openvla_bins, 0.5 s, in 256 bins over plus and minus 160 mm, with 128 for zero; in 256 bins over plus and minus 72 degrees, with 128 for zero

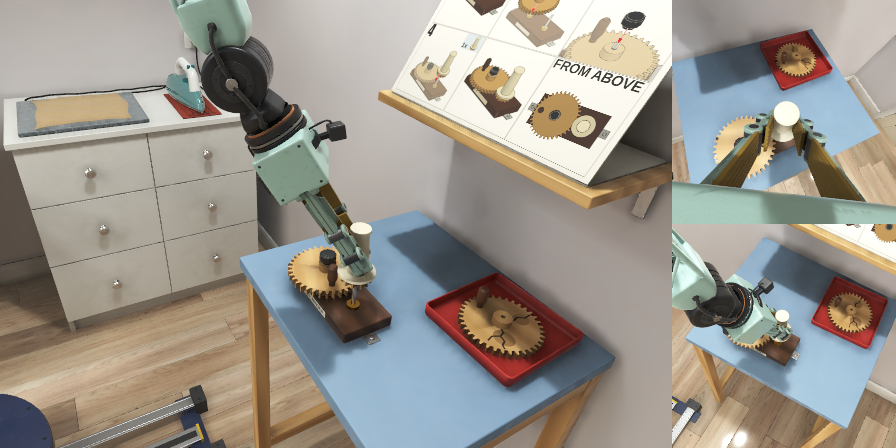R 35 49 779, 48 74 48, 1 54 -84, 34. Camera 594, 6 -84 -53

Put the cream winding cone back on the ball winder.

127 135 133 128 128 128 36
